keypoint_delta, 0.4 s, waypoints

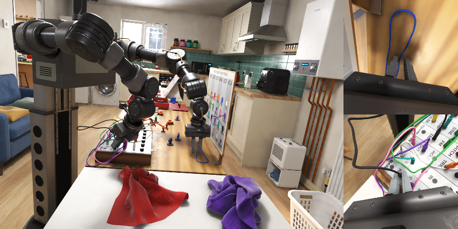R -186 349 864, -48 82 33, 55 -1 83, 9. L 154 402 1014, 6 100 0, -100 6 -5, 18. Base. Camera 1215, 2 23 97, 100 -10 0

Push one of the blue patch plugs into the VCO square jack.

R500499500505500507496501493 L501500500517499500481502499 B500500500
